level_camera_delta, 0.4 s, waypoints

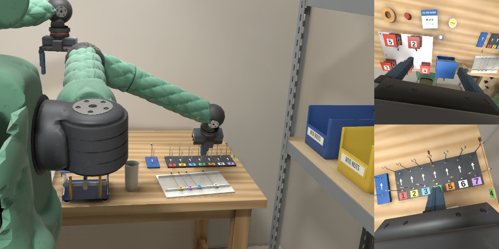R 98 646 1637, -9 87 49, 98 -1 18, 0. L -425 331 1541, 0 100 0, 100 0 4, 110. Camera 711, 2 31 95, 100 -5 0

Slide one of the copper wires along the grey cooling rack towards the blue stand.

R513497410500500500501 L500500500500500500500
